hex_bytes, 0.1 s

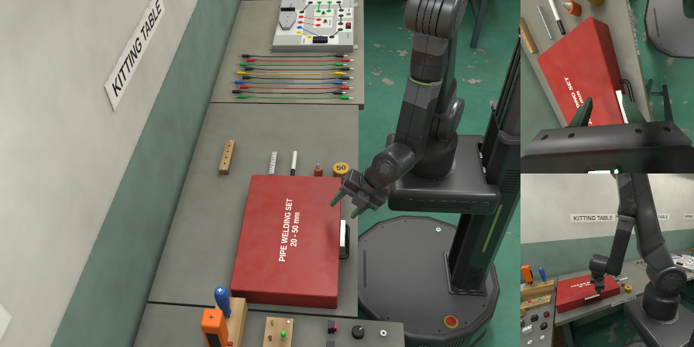R 129 1079 887, -47 87 15, 82 49 -31, 54. Base. Camera 1191, -7 72 69, 100 9 0

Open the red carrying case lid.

7A183E7F38AF7B878F821800800800
